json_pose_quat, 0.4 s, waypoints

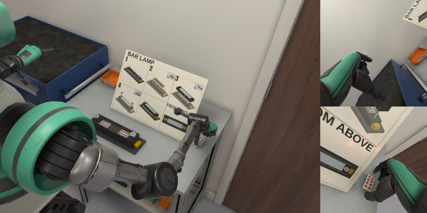R 607 -345 32, 0 -1 -100, 100 -9 0, 41, tips 15 8 125, 15 85 126, 6 44 75, -10 40 66, -21 39 60. L 438 382 245, 66 25 -71, -75 17 -64, 72, tips 15 12 123, 15 -106 124, 6 -44 75, -10 -40 66, -21 -39 60. Base. Camera -199 -571 939, 65 36 -67, 52 -85 5
{"right": {"position": [0.607, -0.345, 0.032], "rotation": [0.002, 0.738, 0.675, -0.004], "gripper": 0.041, "thumb": [0.015, 0.008, 0.125], "index": [0.015, 0.085, 0.126], "middle": [0.006, 0.044, 0.075], "ring": [-0.010, 0.040, 0.066], "little": [-0.021, 0.039, 0.060]}, "left": {"position": [0.438, 0.382, 0.245], "rotation": [0.354, -0.627, 0.679, -0.144], "gripper": 0.072, "thumb": [0.015, 0.012, 0.123], "index": [0.015, -0.106, 0.124], "middle": [0.006, -0.044, 0.075], "ring": [-0.010, -0.040, 0.066], "little": [-0.021, -0.039, 0.060]}, "base": [0.000, 0.000, 0.000]}

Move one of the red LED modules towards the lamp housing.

{"right": {"position": [0.607, -0.345, 0.019], "rotation": [0.003, 0.738, 0.675, -0.003], "thumb": [0.015, 0.009, 0.125], "middle": [0.006, 0.044, 0.074], "ring": [-0.010, 0.040, 0.067]}, "left": {"gripper": 0.071, "index": [0.016, -0.106, 0.124], "middle": [0.006, -0.043, 0.075], "little": [-0.021, -0.039, 0.059]}}
